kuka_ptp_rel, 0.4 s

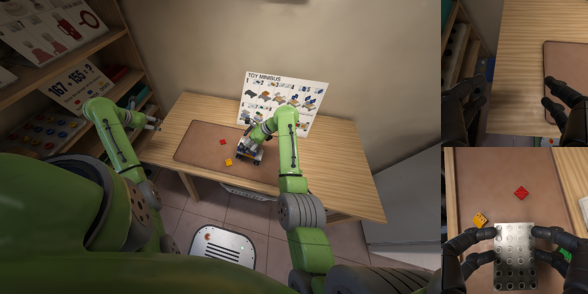R joints -12 -4 77 35 66 -118 66, 549 17 107, 9 47 -88, 99 -15 2, 44, tips 18 -30 131, 18 30 130, -18 36 129, -18 -35 129. L joints 46 -27 94 51 59 -111 89, 485 478 174, 57 3 -82, 5 -100 0, 88, tips 18 52 147, 18 -51 147, -18 -52 146, -18 52 146. Torso joints 662. Base. Head 15 56. Camera 96 20 698, 55 15 -82, 26 -96 0

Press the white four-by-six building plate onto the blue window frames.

R: PTP_REL {A1 0.06, A2 -0.02, A3 -1.17, A4 0.14, A5 -0.72, A6 1.30, A7 -1.21}
R: GRIP(44.4)
R: SET_middle({middle_x 0.0, middle_y -3.2, middle_z -0.9})
R: SET_ring({ring_x 0.0, ring_y 2.7, ring_z -1.5})
L: PTP_REL {A1 -0.08, A2 0.14, A3 0.00, A4 -0.12, A5 -0.04, A6 -0.04, A7 0.09}
L: GRIP(88.0)
